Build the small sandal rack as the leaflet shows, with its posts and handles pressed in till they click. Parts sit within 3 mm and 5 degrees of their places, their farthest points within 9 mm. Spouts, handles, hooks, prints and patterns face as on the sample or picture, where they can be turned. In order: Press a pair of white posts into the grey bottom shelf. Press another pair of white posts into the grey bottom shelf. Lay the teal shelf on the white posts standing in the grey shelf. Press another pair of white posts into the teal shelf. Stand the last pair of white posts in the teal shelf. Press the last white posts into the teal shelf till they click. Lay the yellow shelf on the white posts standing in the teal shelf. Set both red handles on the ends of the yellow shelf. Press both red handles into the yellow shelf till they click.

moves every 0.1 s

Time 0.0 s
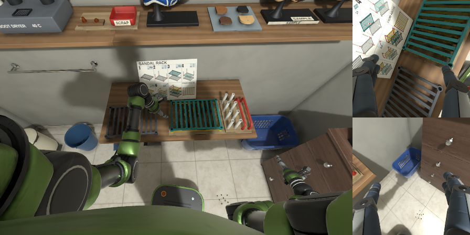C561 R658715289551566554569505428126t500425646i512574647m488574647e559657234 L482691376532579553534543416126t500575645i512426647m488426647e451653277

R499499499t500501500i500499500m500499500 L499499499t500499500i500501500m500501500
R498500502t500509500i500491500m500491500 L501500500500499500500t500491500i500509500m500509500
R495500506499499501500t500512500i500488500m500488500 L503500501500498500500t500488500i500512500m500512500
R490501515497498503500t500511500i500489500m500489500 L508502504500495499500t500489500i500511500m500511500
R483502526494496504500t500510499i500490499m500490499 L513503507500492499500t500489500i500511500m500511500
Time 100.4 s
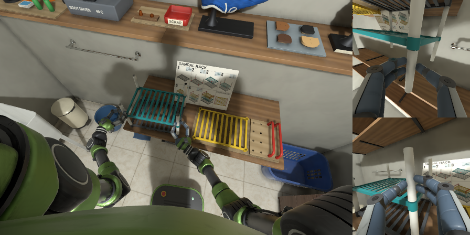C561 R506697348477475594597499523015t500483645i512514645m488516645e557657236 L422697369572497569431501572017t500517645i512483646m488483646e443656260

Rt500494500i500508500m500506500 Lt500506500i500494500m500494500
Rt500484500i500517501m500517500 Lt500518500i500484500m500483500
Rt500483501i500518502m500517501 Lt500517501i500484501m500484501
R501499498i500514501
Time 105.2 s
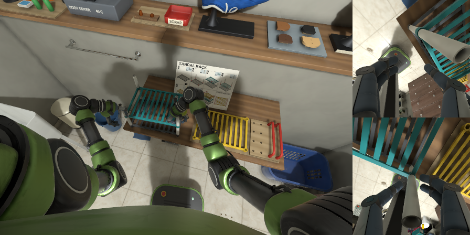C561 R505695351499600503596500529033t500475645i512525646m488525646e547648271 L426690353525597500580480556054t500536646i512465647m488465647e440654268

L510498505504514517500
Rm500503501 L508500509503514517500t500495500i500505500m500505500
Ri500502500 L504503517503512515500
L498506527503510512500t500495500i500505500m500505500
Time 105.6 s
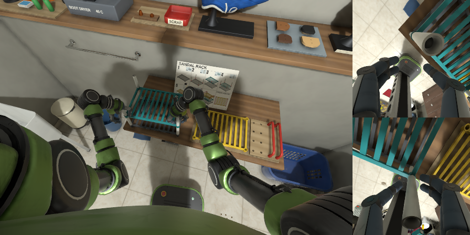C561 R505695351499600503596500529036t500473645i512526647m488526647e547648272 L428691357505600502591495542048t500533646i512468647m488468647e441654270

L492509534502506507500t500495500i500505500m500505500
L489510534i500502500m500502500
L489508527t500483495i500513497m500513497
L493505517t500496499i500503499m500503499
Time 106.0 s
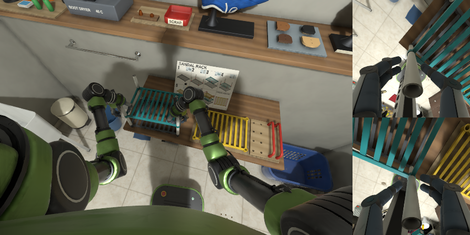C561 R505695351499600503596500529036t500473645i512526647m488526647e547648271 L425694368500600503593499537036t500526645i512473646m488473646e439652279

Lt500501500i500501500m500501500
Lt500507502
hold
hold
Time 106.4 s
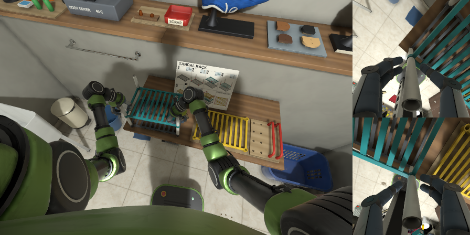C561 R505695351499600504596500529036t500473645i512526647m488526647e547648271 L424695370499600503593499537035t500527645i512475646m488475646e438651281

L500499500
hold
hold
R501503499 L501502498
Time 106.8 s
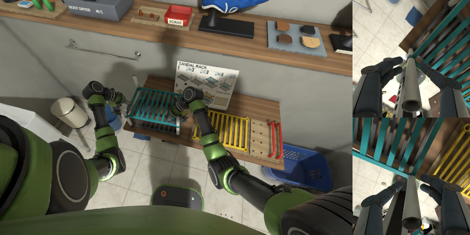C561 R505695351499600503596500529036t500473645i512526647m488526647e547648271 L423695370499600503593499537036t500527645i512474646m488474646e438651281

R501507499 L501506498
R501512499 L501512498
R501516499 L501516499
R501518498 L501517499
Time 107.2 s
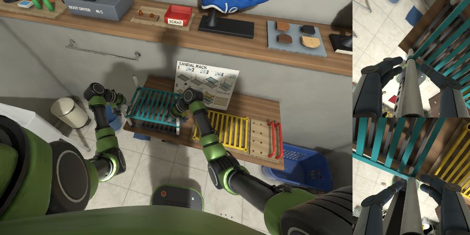C561 R505698351499600503596500529036t500473645i512526647m488526647e547648271 L423698370500600503593499537036t500527645i512474646m488474646e438651281

R501517498 L501516499
R501515498 L501515498
R502518497 L501517497
R502520498 L501520498
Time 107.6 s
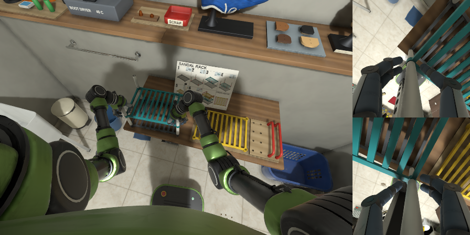C561 R505702353498600504596500529036t500473645i512526647m488526647e547648273 L423702372499600504593499537036t500527645i512474646m488474646e438651283

R501523498 L501522498
R501524499 L501523499
hold
L501523499
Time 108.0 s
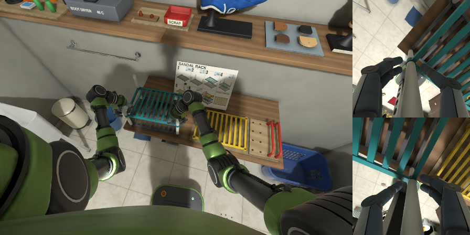C561 R504702355498600504596501529036t500473645i512526647m488526647e546647276 L423702374500600504593499537036t500527645i512474646m488474646e437651286

hold
hold
R502519498 L501521498
R502513498 L501519498
R501503499 L501514498
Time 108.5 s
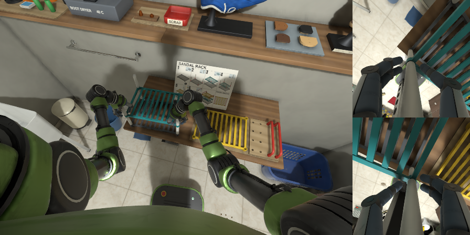C561 R505701354499600504596500529036t500473645i512526647m488526647e546647276 L423701373500600504593499537036t500527645i512474646m488474646e437651285

R501492499 L500509498
R502481495504500501500 L500502498
R503469489509500503500 L500496498
R505460482514500505500 L501489496501500501500
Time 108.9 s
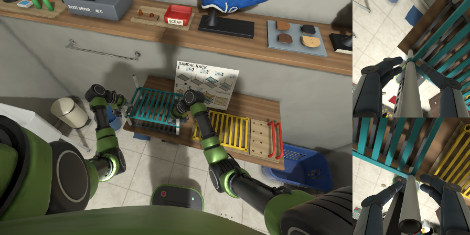C561 R506695349497600509596500529036t500473645i512526647m488526647e548649268 L423700370500600503593499537036t500527645i512474646m488474646e438651281

R507455476517500505500 L502483494503500502500
R509453473519500506500 L504478491505500503500
R510453473520500506500t500496500i500504500m500504500 L505476488507500503500
R513456475520501506500t500487500i500512500m500513500 L506474487509500504500
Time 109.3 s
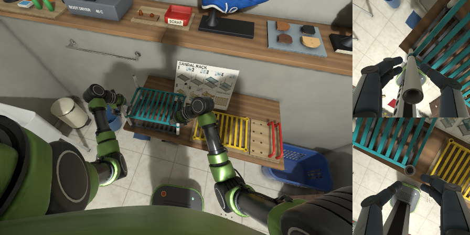C561 R508679342491595530596500529039t500471645i512528647m488527647e552654254 L424694368497600509593500537036t500527645i512474646m488474646e439652277

R519463478518502506500t500479500i500520500m500521500 L507473486511500504500
R531485489513505504500t500474500i500526500m500526500 L507472486511500505500
R543508500506509502500t500473500i500528500m500528500 L507472485511500505500
R551525508501511501500t500480500i500521500 L507472485511500505500
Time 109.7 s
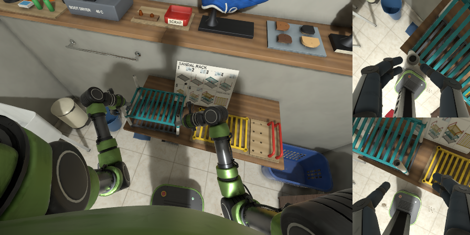C561 R519675340490589544597500522098t500442646i512557647m488557647e557656241 L426684364491597522593500537036t500527645i512474646m488474646e443655269

R554534512499512500500i500512499m500512499 L507472485512500505500
R554537513498512500500 L507472485512500505500
R554537513498512499500 L505472484512500505500
R554537513497512499500 L501471484511500504500
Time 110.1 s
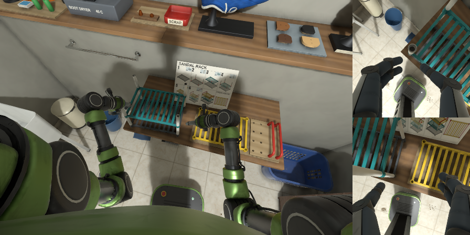C561 R537687344495590542600501509113t500435646i512564647m488564646e558656237 L428675359486592535593500537036t500527645i512474646m488474646e446656259

R554537513497512499500 L495471484510500504500
R553537513498513500500 L485474487507500503500
R553537514498513500500 L475478490505500502500
R553536514498512499500 L468483493
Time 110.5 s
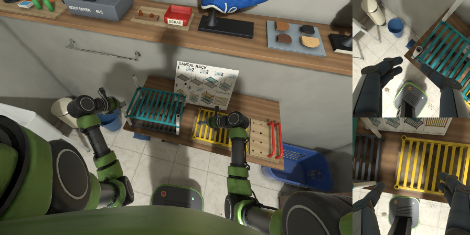C561 R555700349501592540600502494113t500435646i512564646m488564646e558656240 L422666356483589543593499537036t500527645i512474646m488474646e447656256

R553536514498512499500 L466485495
R553536513498512499500 L468488496
R552535513498512499500 L472490496
R547532511498511500500 L477492496
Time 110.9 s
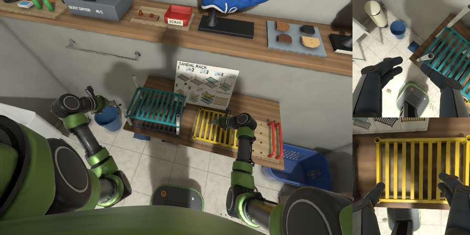C561 R573712353507593537598501481113t500435646i512564646m488564646e561656246 L412662355484588544593499537036t500527645i512474646m488474646e444656260

R540527509498509500500 L482493496
R530519507499507499500 L488495497
R520513504499504499500 L492496498
hold
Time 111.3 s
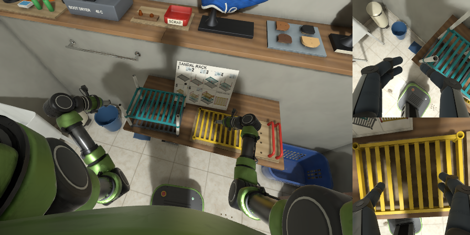C561 R583719356509593535596500474113t500435646i512564646m488564646e564655251 L407660354483588544593499537036t500527645i512474646m488474646e442656262

R504503500500501500500
hold
hold
hold
R501504500
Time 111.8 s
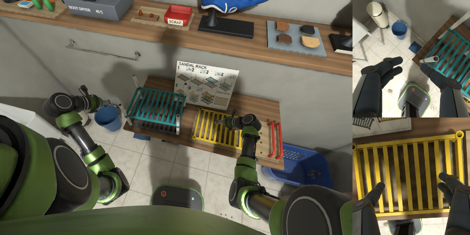C561 R584719356510593535596500473113t500435646i512564646m488564646e565655252 L407660354483588543593499537036t500527645i512474646m488474646e442656262

R501510501
R503520503
R504527505
R504530505
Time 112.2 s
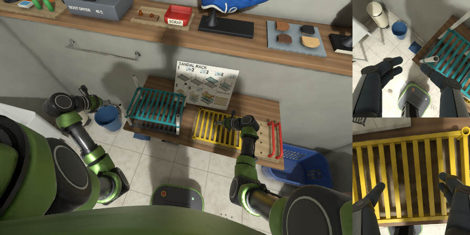C561 R585726357509593535596500473113t500435646i512564646m488564646e566654254 L407660354483588543593499537036t500527645i512474646m488474646e442656262

R503529504
R502525503
R501521501
R501517499
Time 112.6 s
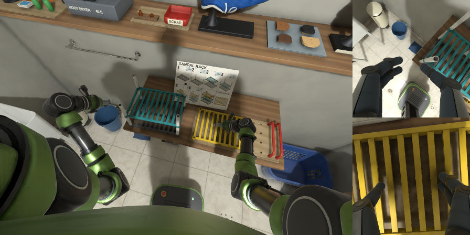C561 R585735358510593535596500473113t500435646i512564646m488565646e567653258 L407660354483588543593499537036t500527645i512474646m488474646e442656262

R501514499
R500509498
hold
hold
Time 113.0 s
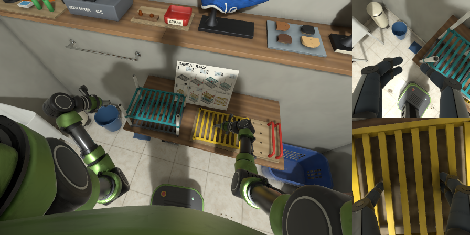C561 R585738358510593535596500473111t500435645i512563646m488563646e568652260 L407660354483588543593499537036t500527645i512474646m488474646e442656262

Rt500503499i500495500m500495500
Rt500504499m500494500
Rt500502500i500499500m500494500
Rt500520503i500485502m500486502
Rt500541501i500468502m500471502
Rt500554495i500457500m500460500
Ri500458499
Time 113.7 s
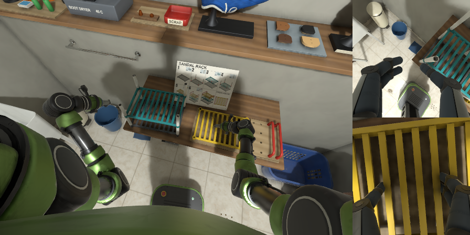C561 R585738358509593535596500473105t500439646i512562646m488560646e568652260 L407660354483588543593499537036t500527645i512474646m488474646e442656262

R500495499t500552493i500456498m500459498
R500490499t500549494i500457498m500460498
R500484500t500547495i500459499m500462499
R500478500t500544496i500461499m500464499
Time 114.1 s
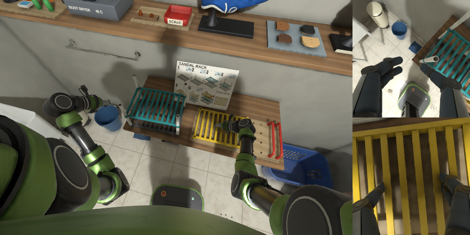C561 R585735358510593535596500473105t500440645i512562646m488560646e567653259 L407660354483588543593499537036t500527645i512474646m488474646e442656262

R500469499t500540498i500464500m500468500
R500459499t500537499i500466501m500470501
R500451499t500535500i500468501m500472501
R500446499t500534500i500470501m500473501
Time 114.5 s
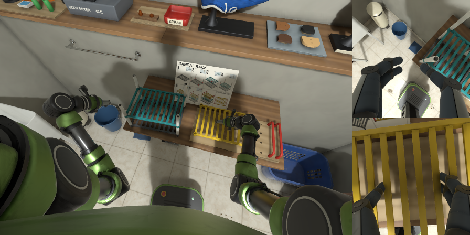C561 R585722358510593535596500473105t500439645i512562646m488560646e566654255 L407660354483588543593499537036t500527645i512474646m488474646e442656262

R500444499t500533500m500474501
R500443499t500532500i500471501
R500443499m500475501
R500443498
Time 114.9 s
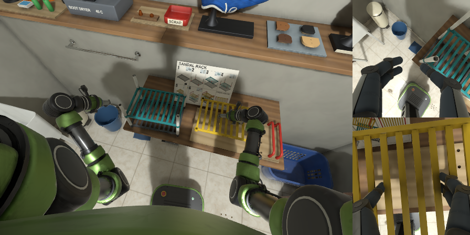C561 R585703358510593535596500473106t500439645i512562646m488560646e565654253 L407660354483588543593499537036t500527645i512474646m488474646e442656262

R501443499
R501443499t500531501i500473501m500476501
R500443499
R500444499t500530501
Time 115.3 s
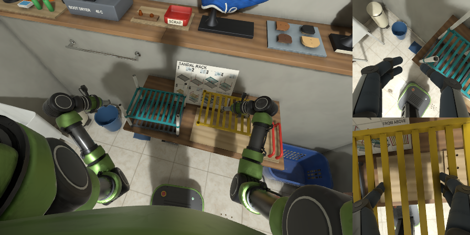C561 R585684358510593535596500473106t500439645i512562646m488560646e566654255 L407660354483588543593499537036t500527645i512474646m488474646e442656262

R500447499
R500453499
R500463499
R500474498
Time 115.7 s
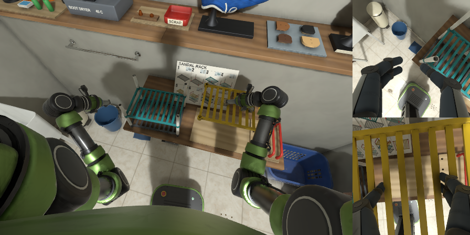C561 R585669358510593535596500473106t500439645i512562646m488560646e568652260 L407660354483588543593499537036t500527645i512474646m488474646e442656262

R500485498
Rt500529501i500474501m500477501
hold
hold
R495499500
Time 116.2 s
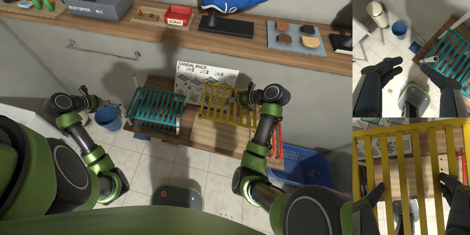C561 R585667358510593535596500473106t500439645i512562646m488560646e568652261 L407660354483588543593499537036t500527645i512474646m488474646e442656262

R488499502t500528502i500475502m500478502
R476499505m500479502
R463499508t500527502i500476502
R450499511501499500500t500530501i500474502m500477502
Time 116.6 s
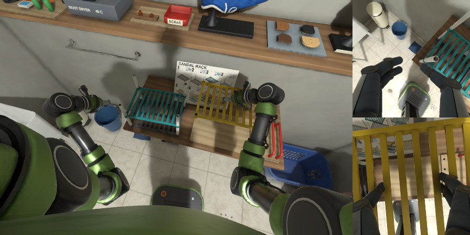C561 R578667360510593534596500473106t500438645i512562646m488560646e566652261 L407660354483588543593499537036t500527645i512474646m488474646e441656262

R440498513t500532501i500472502m500476502
R434498515t500533500i500472501m500475501
R432498515501499500500
R431499515
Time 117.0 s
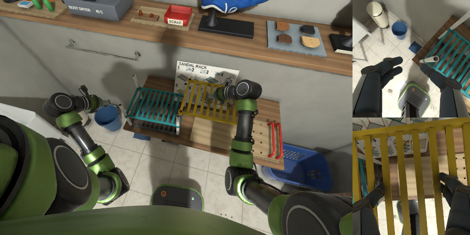C561 R558667366510593535596499474106t500439645i512562646m488560646e561652264 L407660354483588543593499537036t500527645i512474646m488474646e442656262

R432499515t500531501m500476502
R432498515502499501500t500530501i500474502m500477502
R432498516 L500499498
R432499515
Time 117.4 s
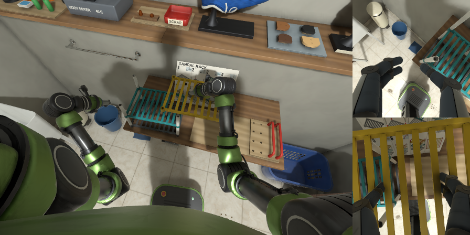C561 R535667372510593536597500474106t500439645i512562646m488560646e554650268 L407661354483588543593499537036t500527645i512474646m488474646e442656262

R432498515501499500500
R432498515501499500500
R432498515
R432498515502499501500
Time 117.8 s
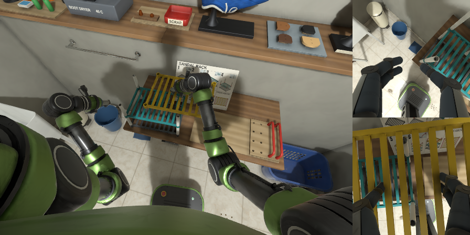C561 R512667378510592537597499475106t500439645i512562646m488560646e546646275 L407661354483589543593499537036t500527645i512474646m488474646e442656262

R434498515
R440498513
R448498511501499501500
R462498507
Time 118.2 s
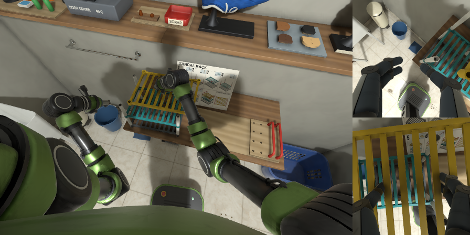C561 R491667383510592538597500476106t500439645i512562646m488560646e537640282 L407661354483589543593499537036t500527645i512474646m488474646e442656262

R475498504
R488498502
R496498500
hold
